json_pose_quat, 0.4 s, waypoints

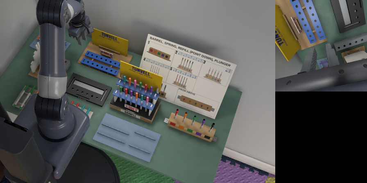R 482 105 198, 0 -8 -100, -100 6 0, 24. Base. Camera -488 -543 1689, 48 17 -86, 41 -91 4
{"arm": {"position": [0.482, 0.105, 0.198], "rotation": [0.029, 0.685, -0.727, 0.028], "gripper": 0.024}, "base": [0.000, 0.000, 0.000]}

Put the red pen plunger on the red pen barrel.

{"arm": {"position": [0.494, 0.198, 0.133], "rotation": [0.006, 0.911, -0.412, 0.017]}}
